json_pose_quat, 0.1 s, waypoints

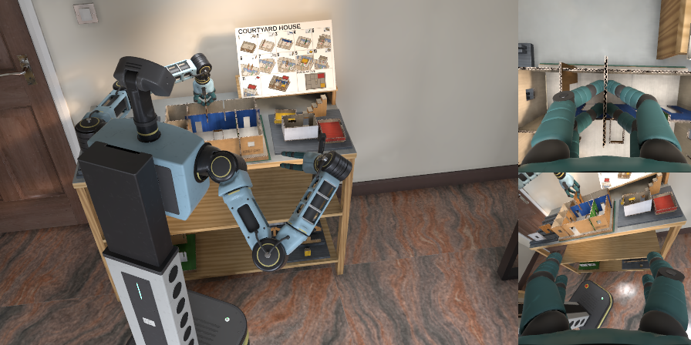R 283 -396 270, 57 62 -54, 55 -78 -32, 112, tips 19 -66 131, 19 66 131, -19 66 131, -19 -66 131. L 668 170 149, 29 18 -94, 51 -86 -1, 0, tips 19 8 129, 19 -6 130, -19 -6 128, -19 7 129. Base. Camera -913 -793 1307, 69 32 -65, 39 -92 -4
{"right": {"position": [0.283, -0.396, 0.270], "rotation": [0.274, -0.856, -0.192, -0.395], "gripper": 0.112, "thumb": [0.019, -0.066, 0.131], "index": [0.019, 0.066, 0.131], "middle": [-0.019, 0.066, 0.131], "ring": [-0.019, -0.066, 0.131]}, "left": {"position": [0.668, 0.170, 0.149], "rotation": [0.051, -0.950, -0.258, -0.168], "gripper": 0.000, "thumb": [0.019, 0.008, 0.129], "index": [0.019, -0.006, 0.130], "middle": [-0.019, -0.006, 0.128], "ring": [-0.019, 0.007, 0.129]}, "base": [0.000, 0.000, 0.000]}

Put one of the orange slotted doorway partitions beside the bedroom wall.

{"right": {"position": [0.283, -0.396, 0.271]}, "left": {"position": [0.668, 0.170, 0.143], "thumb": [0.019, -0.015, 0.115], "index": [0.019, 0.029, 0.101], "middle": [-0.019, 0.023, 0.106], "ring": [-0.019, -0.023, 0.107]}}
